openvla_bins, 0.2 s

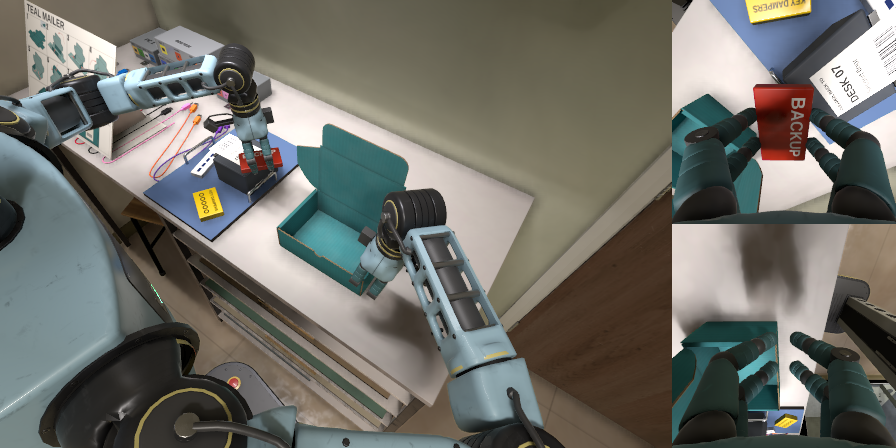R 66 101 674, -18 52 84, -57 64 -52, 12, tips 19 -14 131, 19 14 131, -19 14 131, -19 -14 131. L -176 -157 840, 4 57 82, -27 -79 56, 50, tips 19 32 131, 19 -34 131, -19 -34 131, -19 33 131. Base. Camera 1591, 3 -61 -80

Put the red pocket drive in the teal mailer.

128 128 128 128 128 128 27 128 128 128 128 128 128 128 128 128 128 128 128 158 153 114 128 107 99 80 128 128 128 128 128 128 128 128 128 128 128 128 128 128 128
